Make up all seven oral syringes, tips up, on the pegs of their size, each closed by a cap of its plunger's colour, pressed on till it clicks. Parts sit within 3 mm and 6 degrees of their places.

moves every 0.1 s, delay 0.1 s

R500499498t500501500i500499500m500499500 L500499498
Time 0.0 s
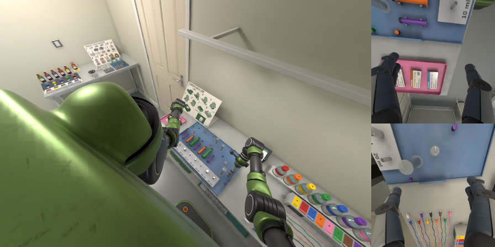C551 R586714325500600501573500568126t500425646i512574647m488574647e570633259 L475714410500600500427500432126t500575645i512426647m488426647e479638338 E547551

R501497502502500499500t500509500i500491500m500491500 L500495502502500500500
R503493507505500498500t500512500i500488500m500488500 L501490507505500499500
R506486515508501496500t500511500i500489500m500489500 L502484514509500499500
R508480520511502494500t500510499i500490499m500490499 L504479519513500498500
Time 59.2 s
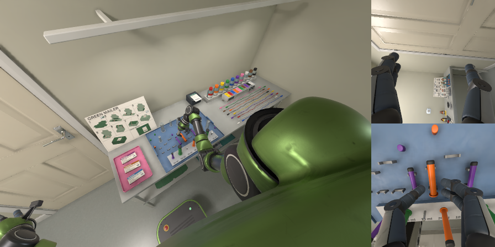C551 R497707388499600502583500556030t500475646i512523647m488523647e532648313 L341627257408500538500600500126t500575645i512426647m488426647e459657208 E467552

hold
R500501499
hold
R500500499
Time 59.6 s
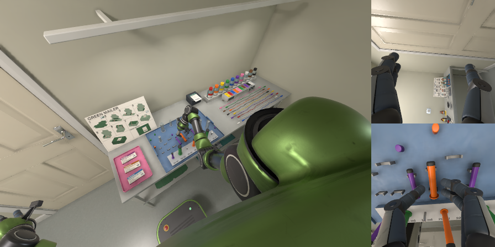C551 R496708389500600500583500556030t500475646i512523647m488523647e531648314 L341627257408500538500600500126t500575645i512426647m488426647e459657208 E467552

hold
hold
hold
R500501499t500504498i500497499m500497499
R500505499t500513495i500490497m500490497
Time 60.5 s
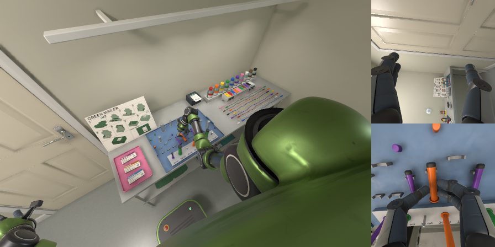C551 R496712389500600500583500556010t500487642i512515644m488515644e531648314 L341627257408500538500600500126t500575645i512426647m488426647e459657208 E467552

R500512499m500506502
R500508499500500500500
Rt500499500i500501500
hold
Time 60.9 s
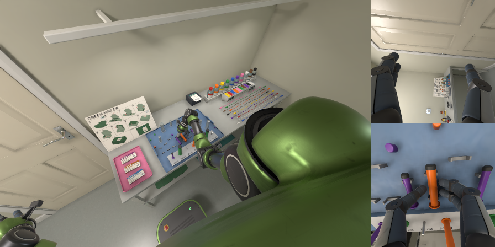C551 R496716389500600500583500556024t500478646i512520647m488520647e531647315 L341627257408500538500600500126t500575645i512426647m488426647e459657208 E467552

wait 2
Rt500505500i500495500m500495500
hold
Rt500505500i500495500m500495500
Rt500505500i500495500m500495500
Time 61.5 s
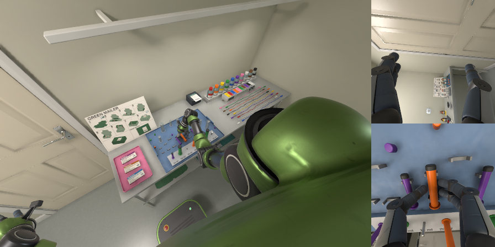C551 R496716389500600500583500556018t500482645i512517647m488517647e531647315 L341627257408500538500600500126t500575645i512426647m488426647e459657208 E467552

Rt500501500i500494500m500495500
Ri500499500m500499500
Rt500508496i500494497m500495497
Rt500516493i500489495m500490495
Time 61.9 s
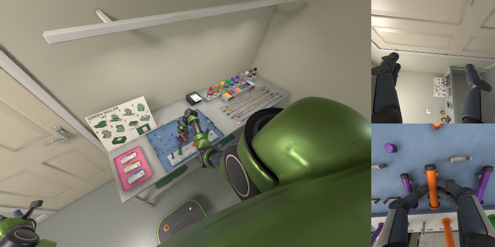C551 R496716389500600500583500556014t500483646i512514648m488514647e531647315 L341627257408500538500600500126t500575645i512426647m488426647e459657208 E467552

Rt500520491i500485493m500486494
Rt500518492
R501497499501500501500
R501493498504500502500
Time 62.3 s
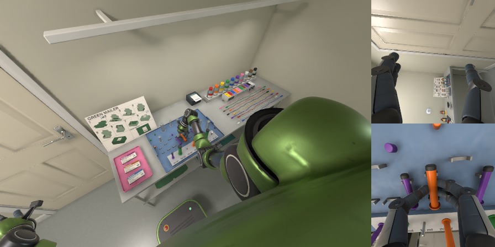C551 R496716389500600500583500556011t500485644i512514647m488514646e531647315 L341627257408500538500600500126t500575645i512426647m488426647e459657208 E467552

R501483498508501505500
R502471498512501507500
R503459498516501509500
R506450497519501511500
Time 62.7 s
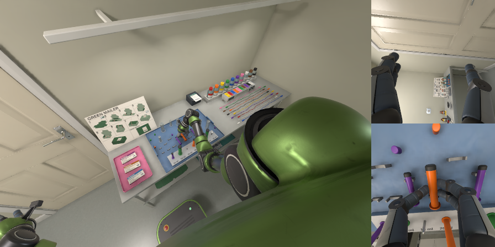C551 R496712388496600507583500555011t500485644i512514647m488514646e532650310 L341627257408500538500600500126t500575645i512426647m488426647e459657208 E467552

R509445497521502512500
R513444497522502513500
R518445498522502512500
R524447499522502512500
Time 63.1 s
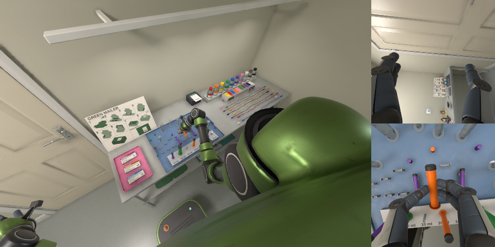C551 R498695389484594530585498553011t500485644i512514647m488514646e537655297 L341627257408500538500600500126t500575645i512426647m488426647e459657208 E467552

R531452500522502512500
R538458501522502513500
R545466502522502513500
R551475502522502513500
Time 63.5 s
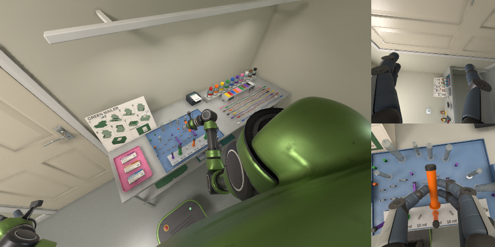C551 R507678389472581552586497551011t500485644i512514647m488514646e540657286 L341627257408500538500600500126t500575645i512426647m488426647e459657208 E467552

R555484503522502512500
R557493503522502512500
R558499504522502512500
R558506503522502512500
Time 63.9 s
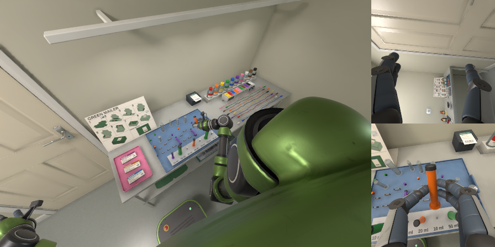C551 R524671391463560570587497549011t500485644i512514647m488514646e542658279 L341627257408500539500600500126t500575645i512426647m488426647e458657208 E467552

R557511503522502512500
R556518503522502512500
R551527503522502512500
R544536503523502513500
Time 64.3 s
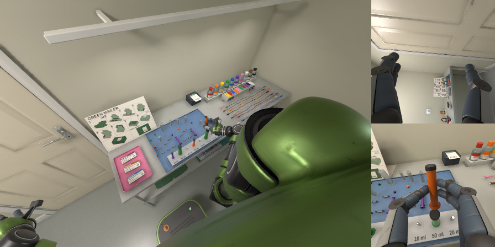C551 R542674393457535583589498546011t500485644i512514647m488514646e543658278 L341627257408500539500600500126t500575645i512426647m488426647e458657208 E467552

R533543501521503512500
R522545500519502510500
R512539499514502507500
R505527499
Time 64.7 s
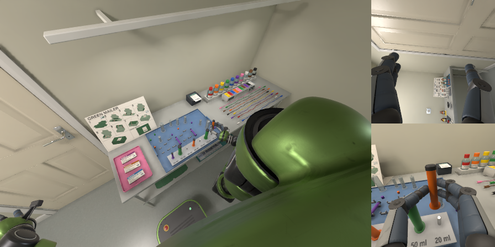C551 R555686394456508589590500544011t500485644i512514647m488514646e548657284 L341627257408500539500600500126t500575645i512426647m488426647e458657208 E467552

R501515499
R500507499
hold
R500501499
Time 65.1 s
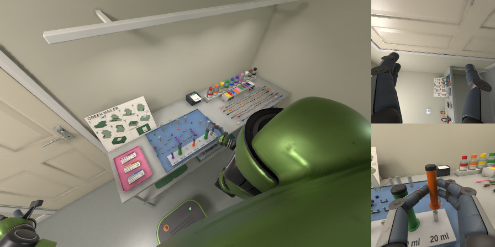C551 R556694394457500590590500543011t500485644i512514647m488514646e551656288 L341627257408500538500600500126t500575645i512426647m488426647e458657208 E467552

R500501499
hold
hold
hold
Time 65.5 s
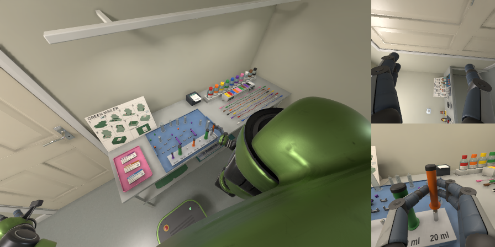C551 R556694394457500590590500543011t500485644i512514647m488514646e551656288 L341627257408500538500600500126t500575645i512426647m488426647e458657208 E467552

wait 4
R500499498
hold
hold
Rt500516493i500484493m500486494
hold
hold
R500502498500500501500
R501505498
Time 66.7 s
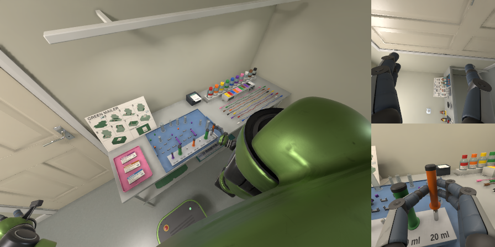C551 R556694394457500590590500543011t500485644i512514646m488514646e551656288 L341627257408500538500600500126t500575645i512426647m488426647e458657208 E467552

R501508498499500501500
R501510499
R500511499
R500513499
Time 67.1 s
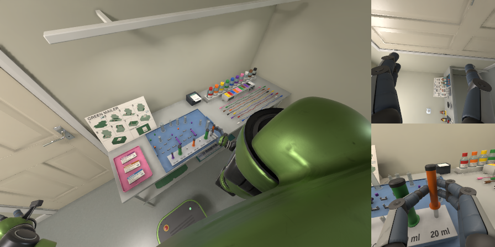C551 R556697394457501590590501543011t500485644i512514646m488514646e552656289 L341627257408500538500600500126t500575645i512426647m488426647e458657208 E467552

R500517499
R500520499
R500520499
R500518499
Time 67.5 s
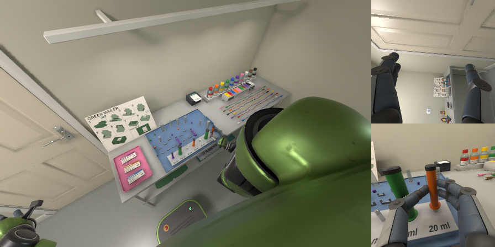C551 R556703394457501590590501543011t500485644i512514646m488514646e554655292 L341627257408500538500600500126t500575645i512426647m488426647e458657208 E467552

R500511499
hold
hold
hold
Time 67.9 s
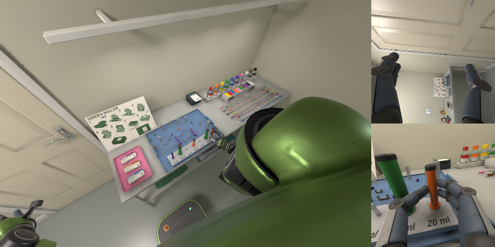C551 R556707394457500590590501543011t500485644i512514646m488514646e557654296 L341627257408500538500600500126t500575645i512426647m488426647e458657208 E467552

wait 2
R500499499t500508497i500492497m500493498
R500498499t500501500i500499500m500499500
Rt500499500i500502500m500502500
Rt500498500i500503500m500503500
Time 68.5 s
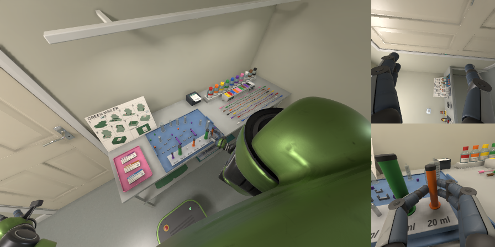C551 R556707394457501590590501543013t500484645i512515647m488515647e557654296 L341627257408500538500600500126t500575645i512426647m488426647e458657208 E467552

R500496499498500499500t500497500i500503500m500504500
R500492499495499497500t500493500i500507500m500506500
R500483499490499494500m500506500
R500472499486499492500
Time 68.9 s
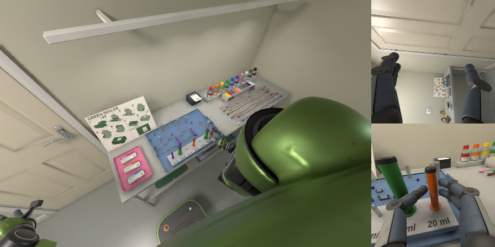C551 R556706394456505590590501544023t500479645i512520647m488520646e555654294 L341627257408500538500600500126t500575645i512426647m488426647e458657208 E467552

R500457499482499490500
R499445498480499488500
R491439497479498488500
R481440495479498488500
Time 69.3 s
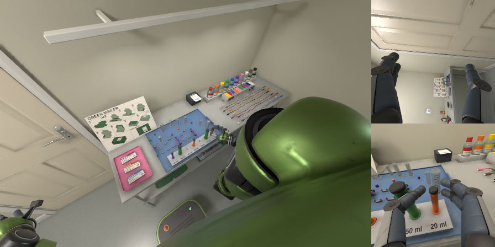C551 R556692394457528586589499545029t500476645i512523647m488523647e549657286 L341627257408500538500600500126t500575645i512426647m488426647e458657208 E467552

R465451493479498488500
R450464490479498487500
R440476488479498487500
R435484487479498488500
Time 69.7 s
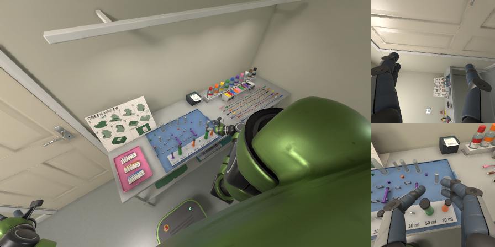C551 R544678392461554574588498548029t500476645i512523647m488523647e545657282 L341627257408500538500600500126t500575645i512426647m488426647e458657208 E467552

R434490487479498488500
R434493487479498488500
R434498488479498488500
R434503488478498488500
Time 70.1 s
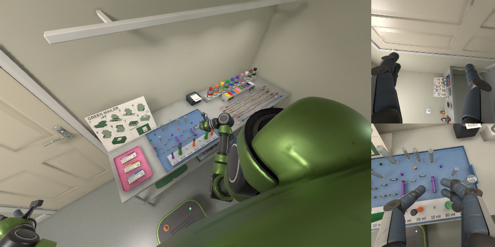C551 R522675387469576558587497550029t500476645i512523647m488523647e542658282 L341627257408500538500600500126t500575645i512426647m488426647e458657208 E467552

R436510488478498488500
R438518488478498488500
R443529489479498488500
R449539491479498488500
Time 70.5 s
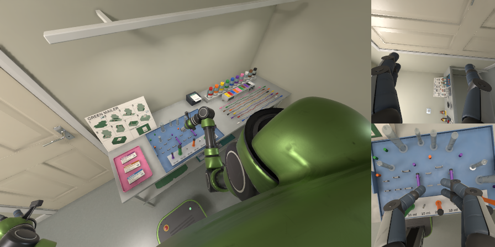C551 R501680383480591536585498552029t500476645i512523647m488523647e539656290 L341627257408500538500600500126t500575645i512426647m488426647e458657208 E467552

R460548493479498488500
R470554495479498488500
R481554497480498490500
R490548498484499491500
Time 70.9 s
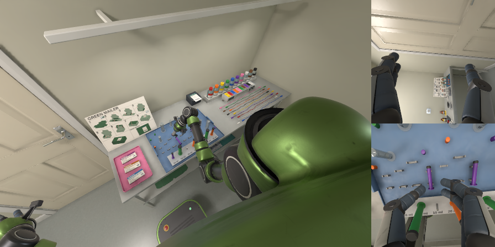C551 R488696381494599512584499555029t500476645i512523647m488523647e533653300 L341627257408500538500600500126t500575645i512426647m488426647e459657208 E467552

R496535499489499495500
R499522499
R500511499
R500504499500500500500
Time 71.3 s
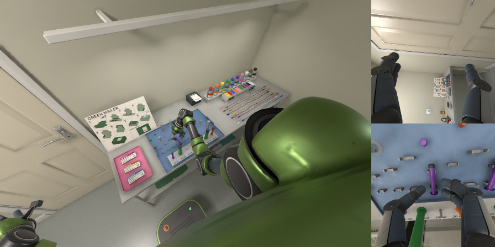C551 R487708380500600500583501556029t500476645i512523647m488523647e529650308 L341627257408500538500600500126t500575645i512426647m488426647e459657208 E467552

hold
R500500499
hold
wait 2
R501502499t500503501i500495500m500496500
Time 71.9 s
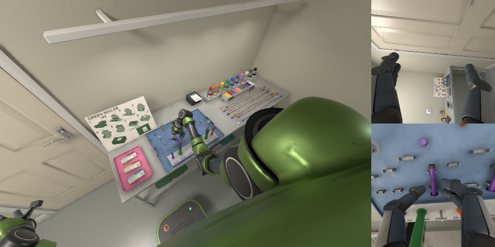C551 R486709380500600500583500556029t500476645i512523647m488523647e529650308 L341627257408500538500600500126t500575645i512426647m488426647e459657208 E467552

R500505500t500504501m500495500
R500510500
R500514500t500509497i500492498m500493498
R500516499t500501500i500499500m500499500
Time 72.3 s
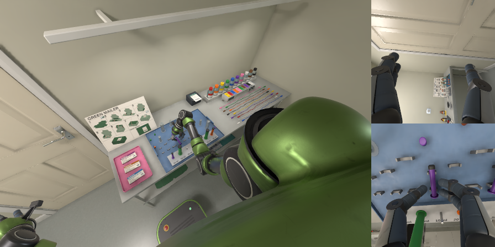C551 R486711380500600500583500556021t500480646i512518647m488518646e529650309 L341627257408500538500600500126t500575645i512426647m488426647e459657208 E467552

R500516499i500501500
R500512499501500500500t500497501
R501508499
R501504499
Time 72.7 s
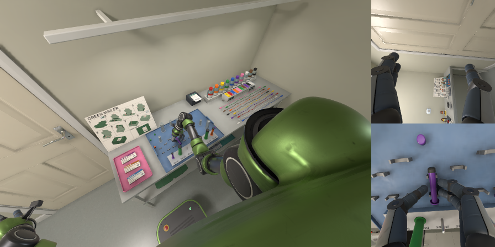C551 R486716380500600500583500556019t500481646i512518647m488517646e529650309 L341627257408500538500600500126t500575645i512426647m488426647e459657208 E467552

hold
hold
hold
Rt500504500i500496500m500496500
Rt500505500i500495500
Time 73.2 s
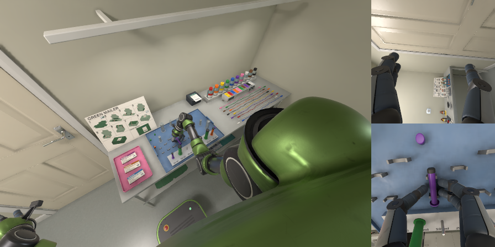C551 R486717380500600500583500556020t500481645i512518647m488518646e529650309 L341627257408500538500600500126t500575645i512426647m488426647e459657208 E467552

Rt500505500i500495500m500495500
Rt500505500i500495500m500495500
Rt500505500i500495500m500495500
Rt500501500i500499500m500499500
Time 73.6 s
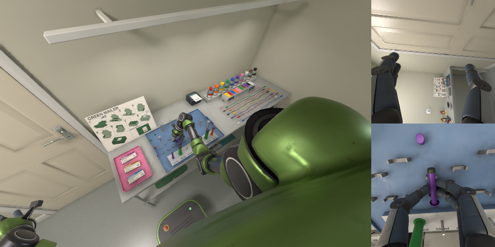C551 R486717380500600500583500556010t500486646i512513647m488513647e529650309 L341627257408500538500600500126t500575645i512426647m488426647e459657208 E467552

Rt500507496i500494497m500494497
Rt500514493i500488495m500489495
R500499499t500519490i500485493m500486493
R500494499502500502500
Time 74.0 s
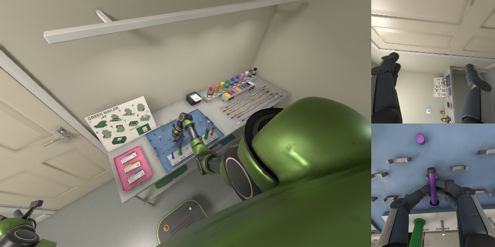C551 R486717380500600500583500556007t500488645i512512647m488512646e529650309 L341627257408500538500600500126t500575645i512426647m488426647e459657208 E467552

R501489499505500504500t500517492m500486494
R502482498509499507500i500485493
R502477497513499510500
R502473496517498513500
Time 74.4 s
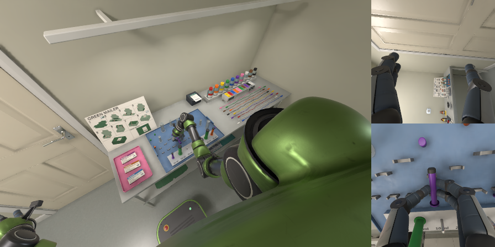C551 R486713380495600507583501556006t500488644i512512646m488512646e530651306 L341627257408500538500600500126t500575645i512426647m488426647e459657208 E467552

R503472496519498514500
R504472495520498515500
R504473495520498515500
R505474494520498516500
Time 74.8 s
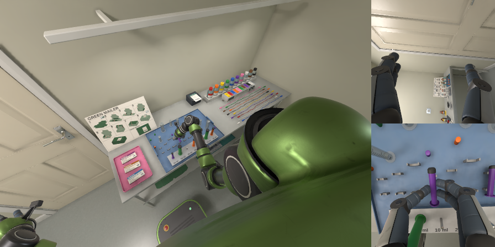C551 R487704380479594527581502558006t500488644i512512646m488512646e535655294 L341627257408500538500600500126t500575645i512426647m488426647e459657208 E467552

R506474493520498516500
R508475491520499516500
R509476489520499515500
R511478487520498515500
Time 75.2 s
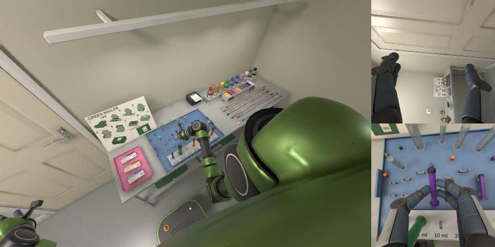C551 R488695378462580546580503560006t500488644i512512646m488512646e539658280 L341627257408500538500600500126t500575645i512426647m488426647e459657208 E467552

R513480485520498515500
R515485483520498516500
R517489481520498516500
R519494480520498516500
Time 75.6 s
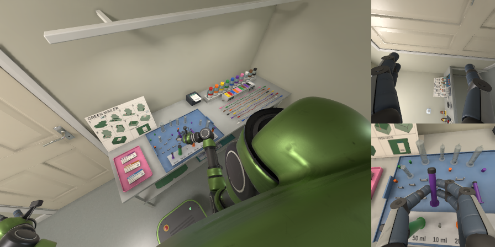C551 R492689374449560561578503563006t500488644i512512646m488512646e541658266 L341627257408500538500600500126t500575645i512426647m488426647e459657208 E467552

R520498479520499515500
R520501478520499516500
R519504478520499516500
R519507479520498516500
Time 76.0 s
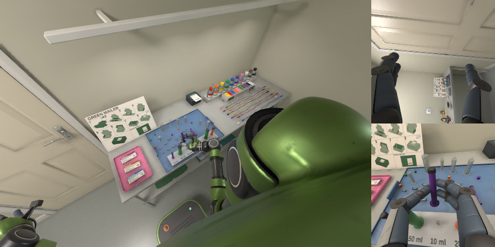C551 R498688367439535571576502564006t500488644i512512646m488512646e540656255 L341627257408500538500600500126t500575645i512426647m488426647e458657209 E467552

R518510480520498515500
R516515484518499513500
R512518487516499511500
R508517492510499508500
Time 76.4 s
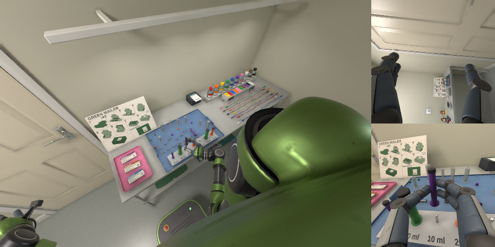C551 R504691362434508575575501566006t500488644i512512646m488512646e536656253 L341627257408500538500600500126t500575645i512426647m488426647e458657209 E467552

R504513496
R501508498
R500504499
R500502499
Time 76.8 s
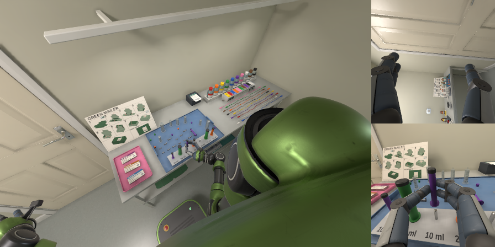C551 R505695360433500574574500567006t500488644i512512646m488512646e536656256 L341627257408500538500600500126t500575645i512426647m488426647e458657208 E467552

Rt500516493i500484493m500485494
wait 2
R501500500
hold
R501500499
hold
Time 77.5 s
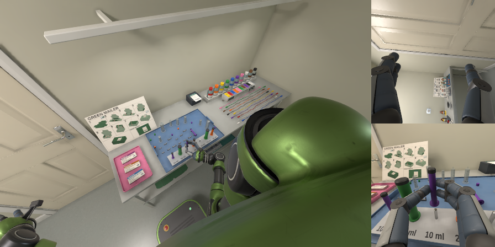C551 R505696360433500574574500567007t500488644i512512646m488512646e536656256 L341627257408500538500600500126t500575645i512426647m488426647e458657208 E467552

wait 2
R501503499501500499500
R501506499501500498500
R501509499
R500511499500500498500
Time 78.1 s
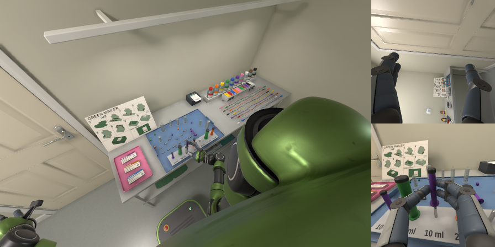C551 R505697360433500574574499567007t500488644i512512646m488512646e536656256 L341627257408500538500600500126t500575645i512426647m488426647e458657209 E467552

R500513499
R500514499
R501518500
R501521500
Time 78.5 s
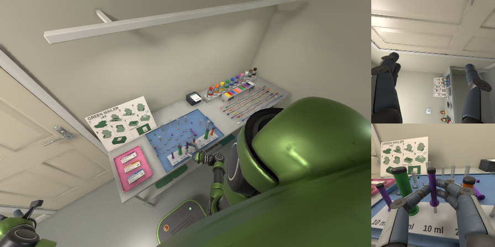C551 R505701360433501574574498567007t500488644i512512646m488512646e537657258 L341627257408500538500600500126t500575645i512426647m488426647e458657208 E467552

R501521500
R500518499
R500511499
hold
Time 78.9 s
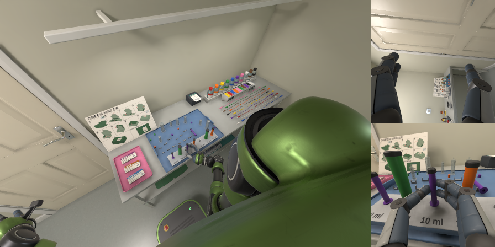C551 R505708360433501574574498567007t500488644i512512646m488512646e538657262 L341627257408500538500600500126t500575645i512426647m488426647e458657208 E467552

hold
hold
R501499499t500512495i500488494m500489495
Rt500504499i500496499m500496499
Rt500499500i500501500m500501500
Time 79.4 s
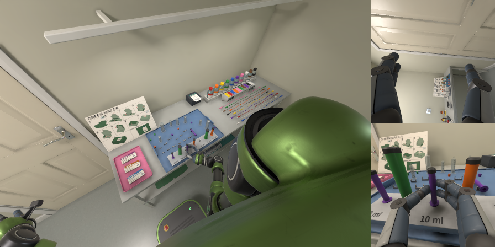C551 R505708360433502574574498567007t500488645i512512646m488512646e538657262 L341627257408500538500600500126t500575645i512426647m488426647e458657209 E467552

R500498500t500498500i500502500m500502500
R500496500498500499500t500497500i500503500m500503500
R500492500495501497500t500496500i500504500m500504500
R500483499491501493500t500493500i500506500m500507500
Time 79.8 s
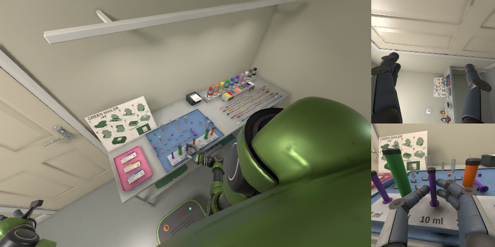C551 R505708360433503574574498567013t500485645i512515647m488514647e538657262 L341627257408500538500600500126t500575645i512426647m488426647e458657208 E467552

R500474499487501490500
R500465499484502487500
R501460500482502486500i500502500
R503459505481503485500
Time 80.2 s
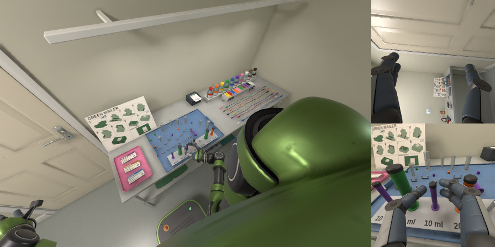C551 R505700360436522573575500566025t500478645i512520647m488520647e536656254 L341627257408500538500600500126t500575645i512426647m488426647e458657208 E467552

R505462513480503485500
R507469523480503485500
R510477531480502485500
R511484535480502485500
